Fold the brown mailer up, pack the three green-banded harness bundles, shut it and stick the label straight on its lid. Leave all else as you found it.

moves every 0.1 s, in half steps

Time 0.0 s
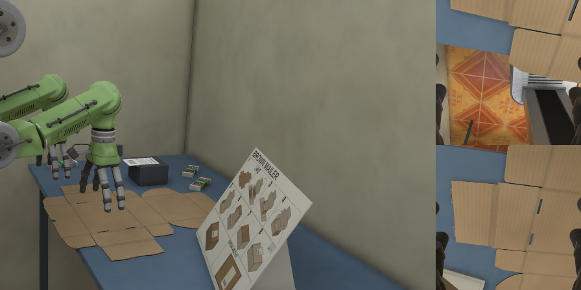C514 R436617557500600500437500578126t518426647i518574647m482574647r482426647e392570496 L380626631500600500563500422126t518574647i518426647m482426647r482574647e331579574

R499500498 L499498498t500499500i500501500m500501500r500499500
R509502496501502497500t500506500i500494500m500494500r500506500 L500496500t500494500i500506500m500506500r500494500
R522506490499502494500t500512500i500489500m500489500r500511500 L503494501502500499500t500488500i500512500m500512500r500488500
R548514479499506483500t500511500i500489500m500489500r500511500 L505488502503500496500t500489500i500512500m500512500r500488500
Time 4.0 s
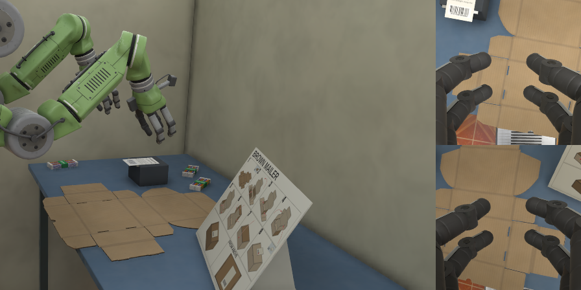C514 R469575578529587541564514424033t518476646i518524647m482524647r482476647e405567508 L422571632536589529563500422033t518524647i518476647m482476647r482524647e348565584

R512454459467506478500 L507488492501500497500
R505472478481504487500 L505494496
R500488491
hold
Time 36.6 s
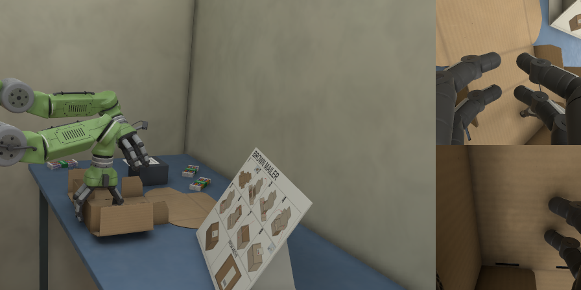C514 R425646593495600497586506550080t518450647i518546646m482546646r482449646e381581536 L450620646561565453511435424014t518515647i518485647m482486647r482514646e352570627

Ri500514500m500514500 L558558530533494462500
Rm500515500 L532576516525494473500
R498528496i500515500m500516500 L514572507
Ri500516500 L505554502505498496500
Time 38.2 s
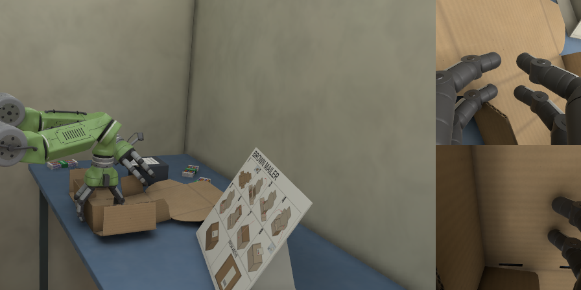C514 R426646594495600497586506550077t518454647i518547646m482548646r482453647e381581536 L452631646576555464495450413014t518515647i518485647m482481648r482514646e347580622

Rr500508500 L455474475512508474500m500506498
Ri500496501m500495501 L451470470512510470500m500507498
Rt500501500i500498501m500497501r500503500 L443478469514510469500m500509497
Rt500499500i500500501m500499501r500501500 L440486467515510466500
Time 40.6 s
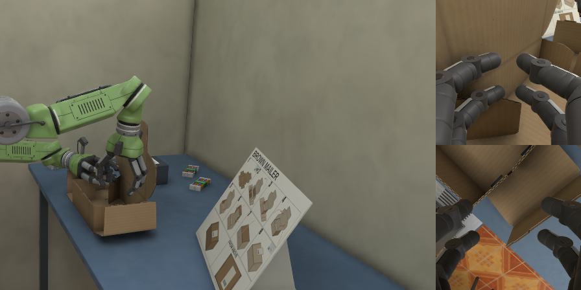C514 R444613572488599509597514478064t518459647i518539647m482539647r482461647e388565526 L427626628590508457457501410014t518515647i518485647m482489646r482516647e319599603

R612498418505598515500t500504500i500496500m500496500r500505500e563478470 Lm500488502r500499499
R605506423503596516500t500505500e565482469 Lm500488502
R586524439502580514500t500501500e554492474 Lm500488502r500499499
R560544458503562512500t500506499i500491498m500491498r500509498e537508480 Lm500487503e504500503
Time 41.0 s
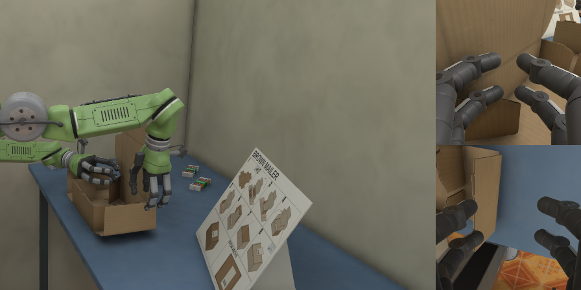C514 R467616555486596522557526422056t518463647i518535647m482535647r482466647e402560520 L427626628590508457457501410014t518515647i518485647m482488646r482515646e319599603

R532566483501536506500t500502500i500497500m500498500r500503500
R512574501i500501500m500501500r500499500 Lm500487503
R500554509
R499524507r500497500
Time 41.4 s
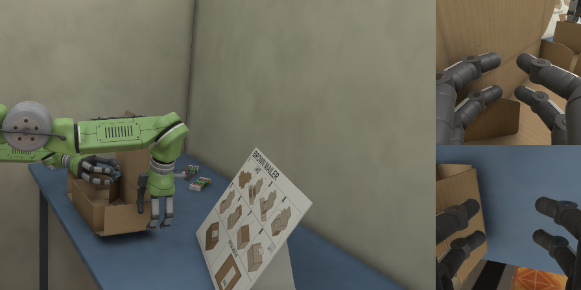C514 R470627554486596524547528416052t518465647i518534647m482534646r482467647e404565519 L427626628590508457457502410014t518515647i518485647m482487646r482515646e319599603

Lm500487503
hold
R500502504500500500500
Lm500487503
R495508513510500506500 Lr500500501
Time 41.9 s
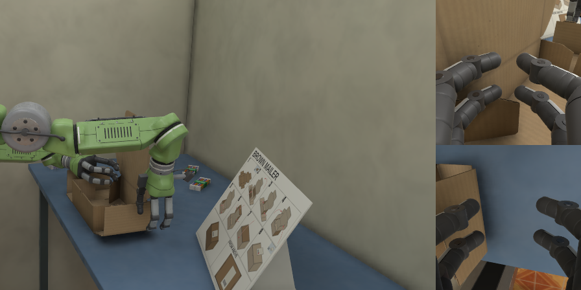C514 R469627554487596524547528416053t518465647i518534646m482534646r482466647e404566519 L427626628590508457457502410014t518515647i518485647m482486646r482515646e319599603

R485522534530498517500 L499520503
R478538548545498525500 L501522502
R475546550548498526500 Lr500499500
R477546549545498525500 L501522502
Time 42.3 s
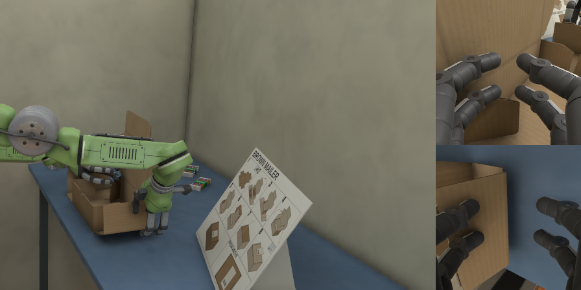C514 R464634564471581550541558430053t518466647i518534646m482534646r482466647e409567517 L428626628590508457457502410014t518515647i518485647m482485647r482515647e319599603

R478542546539500521500e529522495 L501522502e504498503
R479530541533502518500e521526497 Le504498503
R483516535527502514500e514522498 Le504498503
R487496528521500512500r500499500 Lr500499499
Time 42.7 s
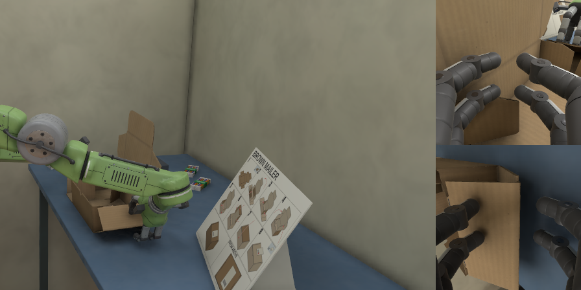C514 R460639572461564567532577445053t518466647i518534646m482534646r482466646e413571516 L428626628590508457457502410014t518515647i518485647m482484647r482514647e320598604

R490476520515500508500 Lm500489502
R490464516513500498500
R485460516515500486500 Lm500490502
R478464519518500474500t500499500i500501500m500501500r500498500 Lr500501500
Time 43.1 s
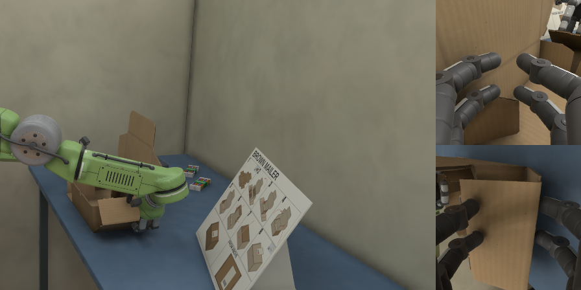C514 R457631575464558573536581453054t518466647i518536647m482535646r482465646e410571516 L428625628590508457457502410014t518515647i518485647m482484647r482514646e320598604

R471470523515502462500r500499500
R465478530509504454500t500498500m500502500r500499500e391550490 Le501500502
R463484538502506448500 Lm500491502
R462494542493512448500
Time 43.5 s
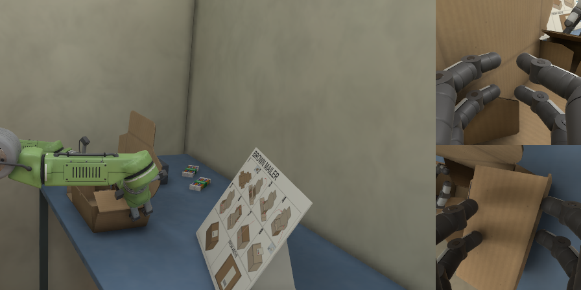C514 R451627581487563577560567455059t518464647i518539647m482536646r482464646e389580513 L428625628590508457457502410014t518515647i518485647m482484647r482514646e320598604

R466502545485518450500
R470510545476526449500t500503500i500496500m500497500r500503500 Lm500492502
R478518542467536449500t500507499i500490499m500490499r500509499 L496524502
R486524535461544450500r500509499
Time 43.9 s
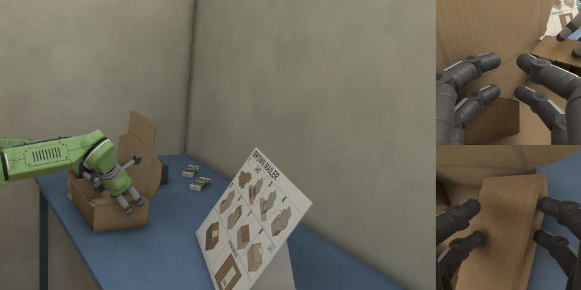C514 R447629588526574562566533433050t518468646i518534646m482532646r482468646e367586511 L428625628590508457457502410014t518515647i518485647m482484647r482514646e320598604

R499526525457546452500t500506499i500491499m500490499r500510499
R505528515461546454500t500506499i500493499m500491499r500508499 Lm500493502r500501501
R509532509468544460500t500506500i500492499m500490499r500509499 Lm500493501
R511530504478536464500t500507499i500491498m500489498r500509498
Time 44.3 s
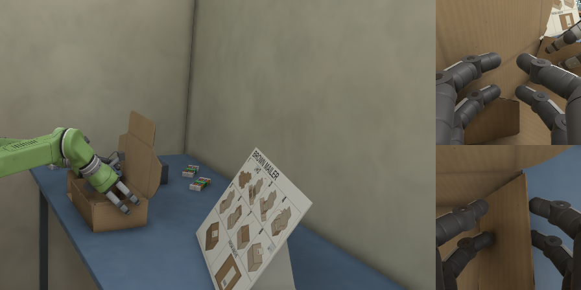C514 R448634589564571529546495411034t518475645i518526645m482525646r482477645e361587511 L428625628590508457457502410014t518515647i518485647m482485647r482515647e320598604

R509526500489524472500t500507499i500490498m500488498r500510498 Lm500493501
R507522497501508484500t500508499i500489498m500487497r500511498
R510520493516486497500t500507499i500490498m500487497r500511498
R511520490521476503500t500505498i500490497m500487496r500512497 Lr500499499
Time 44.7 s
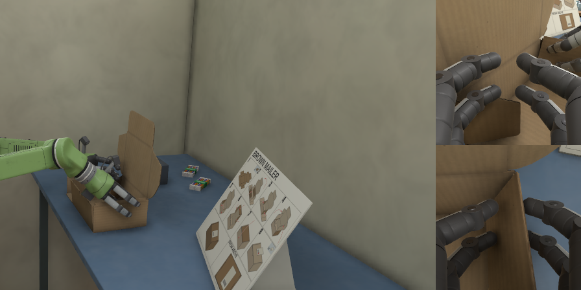C514 R450635588570563533546496411019t518485644i518519644m482519645r482480645e359589509 L428625629590508457457502410014t518515647i518485647m482485646r482515647e320598604

R512516492515482504500t500503498i500490497m500487496r500512496
R511516495t500503499i500490497m500488496r500514495
R512516497i500491497m500488496r500516494 Lm500493502
Rt500503499i500491497m500488496r500518494
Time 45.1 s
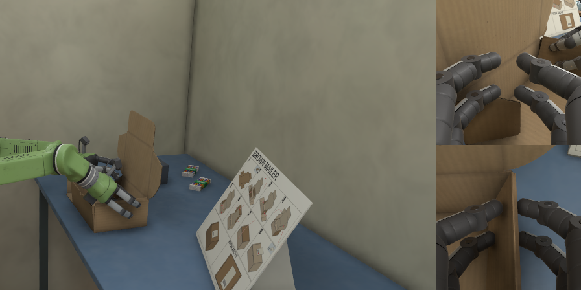C514 R451635588567562540551501414011t518488643i518514643m482515643r482479645e357590506 L428625629590508457457502410014t518515647i518485647m482485647r482514646e320598604

R508516498t500503499i500490497m500488496r500519494
Rt500503499i500490496m500487495r500520493 Lm500494502
Rt500503499i500489496m500486495r500522492
Rt500504498i500488495m500486494r500523491
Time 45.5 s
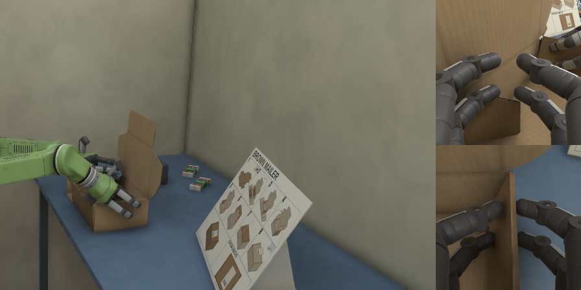C514 R451636588567562540551501414008t518489642i518513643m482513643r482479645e357590507 L428625629590508457457502410014t518515647i518485647m482484647r482514646e320598604

Ri500487495m500485494r500524491
Rt500505498i500487494m500484493r500525490 Lm500495502r500501501
Rt500506497i500486493m500483492r500526488 Lm500495501
Ri500485493m500482492r500527488 Lm500496501
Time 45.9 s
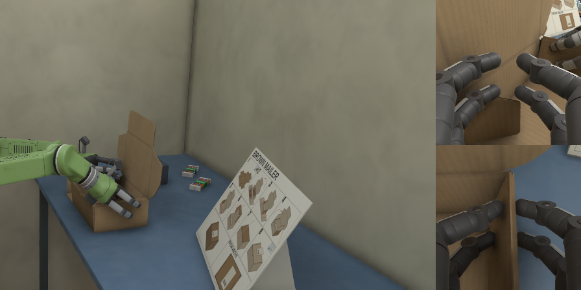C514 R451636588567562540551501414006t518490642i518513642m482513643r482480645e357590507 L428625629590508457457502410014t518515647i518485647m482484647r482515647e320598604

Rt500507496i500484492m500481491r500528487 Lr500501500
R504520500t500508496i500483492m500480491r500529487
R504528500i500482491m500479490
R504538500t500506497i500485493m500482492r500526489
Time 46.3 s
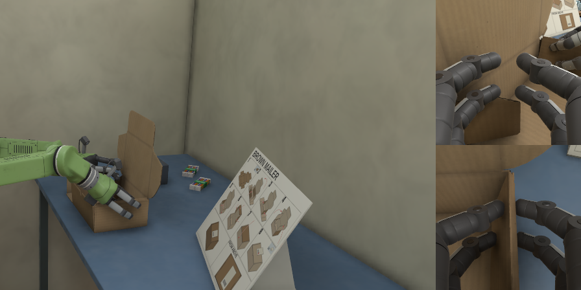C514 R451636588568561540551501414006t518490641i518512642m482512642r482482644e357590507 L428625629590508457457502410014t518515647i518485647m482484647r482515647e320598604

R504548500t500503499i500489496m500486495r500522492
R503554501t500501499i500491497m500488496r500517493 Lm500497501
R502560499t500500501i500493498m500490497r500513495 Lr500500499
R502558499i500493498m500490497r500509497 Lm500498500
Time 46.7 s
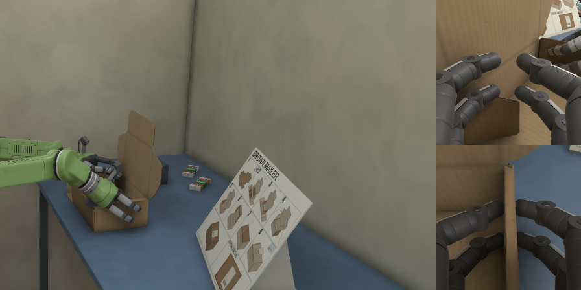C514 R452639588568561540551501414006t518490641i518512642m482513642r482490642e358590507 L428625628590508457457502410014t518515647i518485647m482484647r482515647e320598604

R502562499t500499501i500494498m500491497r500506498
R502562499i500495499m500492498r500503499
R502560499t500498501i500496499m500493498r500501500 Lm500498500
R504562498t500497501i500497499m500494498r500500501 Lr500501501
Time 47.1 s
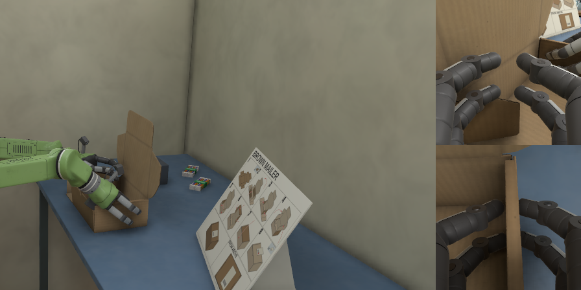C514 R451641588565565538550500414010t518489643i518515643m482515644r482492641e359590509 L428626628590508457457502410014t518515647i518485647m482485646r482514646e320598605

R505562497 Lm500498501
R505562496r500499500 Lm500498501
Rt500501500i500493498m500491497r500501499
R506560495t500501499m500489496r500502498
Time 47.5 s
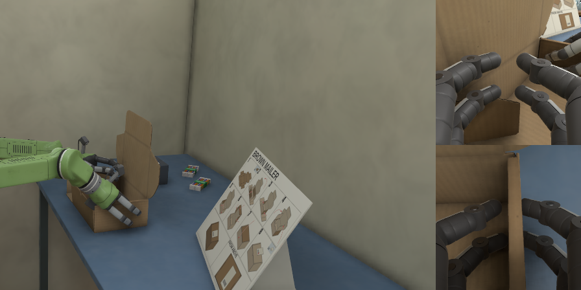C514 R451641588564566539552501414013t518487643i518516643m482516644r482492642e360590509 L427626628590508457457502410014t518515647i518485647m482485646r482515647e320598605

R506506504498500501500r500502499 L507506506498500501500
hold
Rt500503500i500489497m500486496r500504500 Lm500498501
Rt500506500i500489497m500487496r500508498 Lr500499500
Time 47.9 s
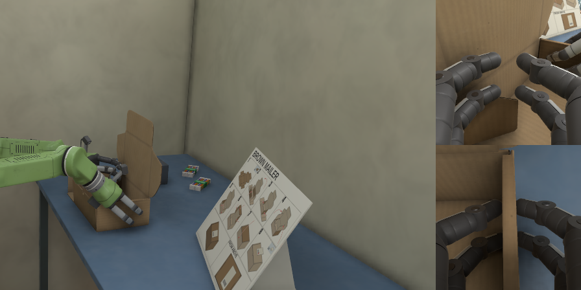C514 R452642589562569538552500414007t518489642i518512643m482512643r482491642e360590510 L429625630590508457457502410014t518515647i518485647m482485647r482515647e320598604

hold
R497508499t500500501i500495498m500493497r500504499 L495508494
R499532494506502490500t500497501i500499500m500497499r500500501 L494516492m500501500
R501560488510504484500t500495501i500502500m500499500r500497501 L489526485497500504500
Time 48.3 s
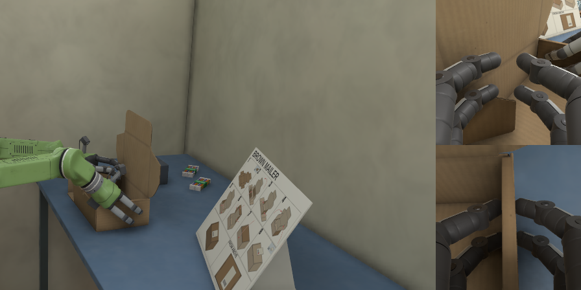C514 R452641589565565539551501414008t518488644i518513644m482513644r482490644e360590509 L428626629590508457457502410014t518515647i518485647m482482648r482514647e320598604

R498570486509504487500t500495502i500504501m500501501r500496502 L489528485495500504500m500503499
R495574485t500494502i500506502m500506502r500491503 L495528489r500501500
Ri500505503m500506502 Lm500505498
Rt500497501i500503502 Lm500506498
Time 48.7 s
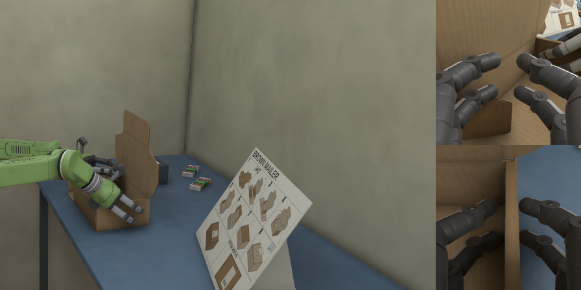C514 R452641590566564540553498415020t518482646i518519647m482518646r482482646e360590510 L427626628590509457457501410014t518515647i518485647m482482647r482514647e319598603

Rm500502501 Lm500506498
Lm500506499r500501500
R507506501500500500500m500499500 L508506503500500500500m500507499
hold
R515502504506502490500 L504506500498500501500m500506498r500501500
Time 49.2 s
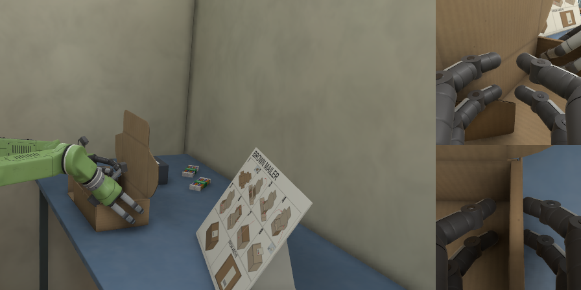C514 R452640591562568539554499416022t518481646i518519647m482519647r482481647e361589510 L428626629590509457457503410014t518515647i518485647m482487646r482515647e319598603

Ri500499500
Lm500501500
Lm500501500
R498522492503504496500 L499512494496500500500m500501500r500499500
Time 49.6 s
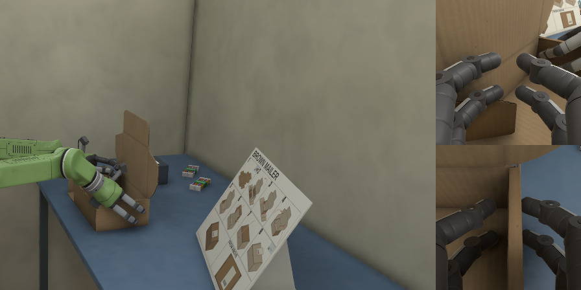C514 R453640591565565540554499416021t518481646i518519647m482519647r482481647e360590510 L427626629590509458457502410014t518515647i518485647m482488646r482515647e319598603

R493556481506508493500 L498520492494500501500m500500499
R491574476506508493500 L496526491
R488578475 L496526491495502504500m500500499
Lm500501500
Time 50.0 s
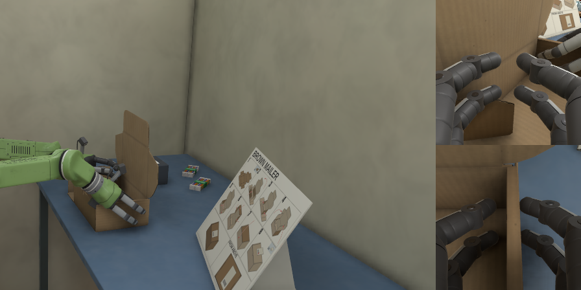C514 R453641590566564539552498415021t518481646i518518647m482519647r482481647e361590510 L427626628590508457457501410014t518515647i518485647m482485646r482514647e319598604

R492576477508506494500
hold
hold
R491562476t500495500i500505500m500505500r500495500 L504524494m500502500r500501500
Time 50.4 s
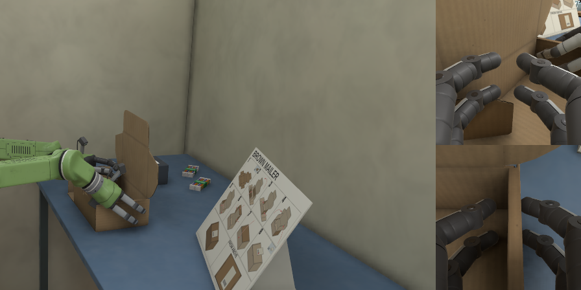C514 R453640590567563540553497415021t518481646i518518647m482519647r482481647e361590510 L427626628590508457457501410014t518515647i518485647m482485646r482514647e319598604

R490546474t500489500i500511500m500510500r500490500 L505524491
R491524476 L506524488
R492500477 L502524486
R499474483r500497500 L501524484m500502500
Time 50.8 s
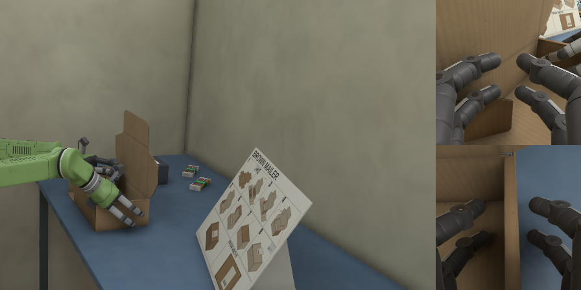C514 R451641588565566538551500414041t518471647i518528647m482528647r482472647e359590508 L428626628590508458457501410014t518515647i518485647m482484647r482515647e319598603

R503452492 L501522484
R498432492 L501506488m500505499
R489418490 L500484491m500507498
R472410491500500504500 L499458494m500508498
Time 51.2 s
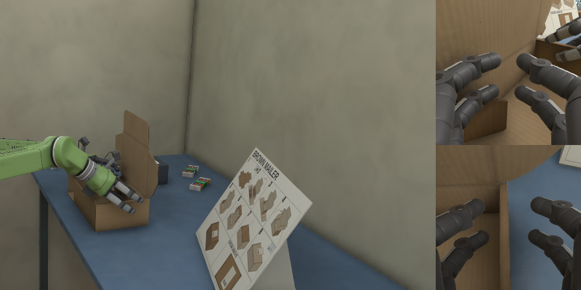C514 R450627586569561539550500413043t518471646i518529647m482529647r482471647e355588504 L428625626590509457457500410014t518515647i518485647m482485647r482515647e318598602

R453412500497498517500t500503500i500497500m500496500r500503500 L497436499497500504500t500502500i500498500m500501499r500502500
R432440521494494538500t500505500i500494500m500494500r500505500 L483448506492500526500t500507500i500493500m500492500r500507500
R420476542488490559500r500505500 L468466517487500553500m500490500
R427520550484488569500t500505500i500494500m500494500r500505500 L454476533483494577500
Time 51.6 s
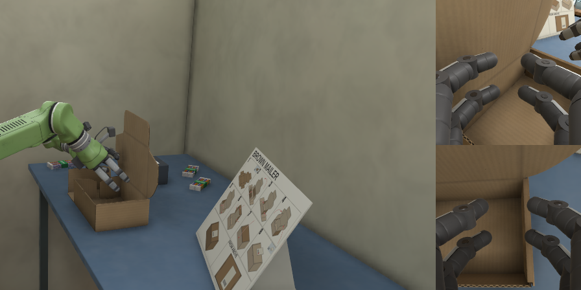C514 R437616589551577538552508415034t518475646i518525647m482524647r482475647e358581507 L425615627587523456458487410024t518520647i518480647m482482646r482520647e316596601

R444554544482488573500t500505500i500495500r500505500 L444476544483488590500
R471590532480490574500t500501500i500498500m500498500r500501500 L435478553486478595500
R490608520481490571500t500504499i500492498m500492498r500507498 L428484558490472596500
R499612512486492555500t500502500i500499500m500499500r500502500 L429502560496466595500
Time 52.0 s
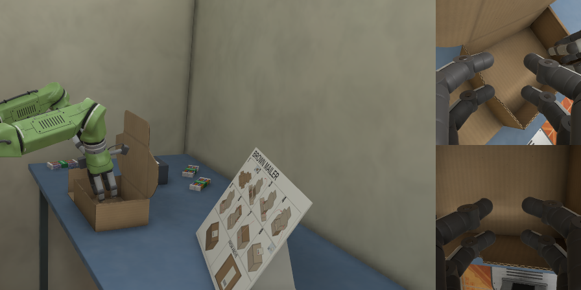C514 R429632596505596528550521416025t518478646i518520647m482519647r482479646e373575523 L412613638564567461489458410027t518522647i518478647m482478646r482522647e320586606

R499600507492494535500t500504499i500494498m500494498r500506498 L433518560503462594500
R497576504496498515500t500500501i500502501m500503501r500499501 L443530553509458589500
R496550502 L452532547514458582500
R495530498i500505502 L464528535513470556500
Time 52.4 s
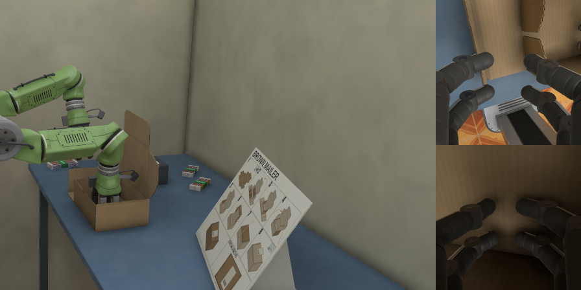C514 R429646598490597524548526416018t518481646i518515644m482513644r482482646e381576529 L400618648527593475534466412028t518522647i518478647m482478646r482522647e330574612

Ri500507503m500509504 L474522525509484529500
Ri500509504m500511505 L488516517503494512500
Ri500511505m500513506
Ri500512505m500515506
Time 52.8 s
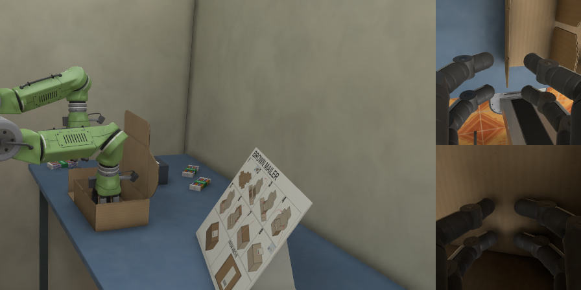C514 R429647598490597524549525416017t518480647i518513644m482512643r482481647e381576529 L394621653510598481549479416028t518522647i518478647m482478646r482522647e332573614

Ri500513505m500517507
Ri500515506m500518507
Ri500515506m500520507
Ri500516506m500521507 L502502499
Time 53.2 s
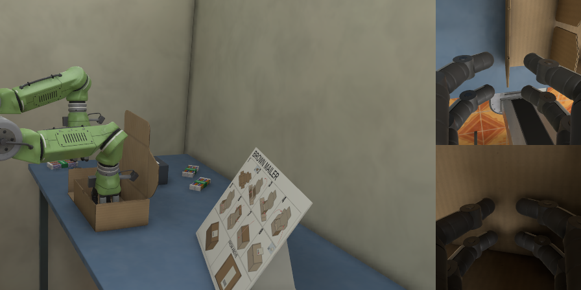C514 R429646598491597524549525416019t518480647i518515645m482514644r482481647e381576530 L394621653510598481549479415028t518522647i518478647m482478646r482522647e332573614

Ri500517506m500522507 L504502498
Ri500517505m500523507
Ri500518505m500523507
Ri500518505m500524507 L503502501
Ri500519505m500525506
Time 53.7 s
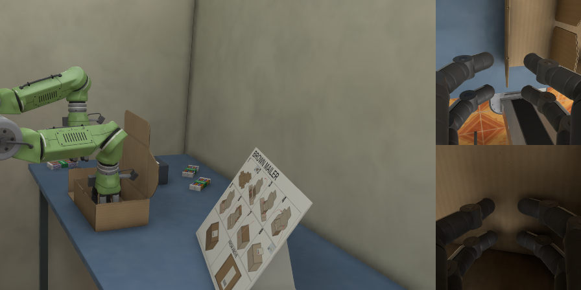C514 R429646598490597524549525416021t518480647i518517646m482515645r482481647e381576530 L394621653510598481549479415028t518522647i518478647m482478646r482522647e332573614

Ri500519505m500526506 L508508498506498504500
Ri500520505m500527506 L518522496514496507500
Rm500527506 L523538492515496508500
Ri500520504m500528506 L516550492
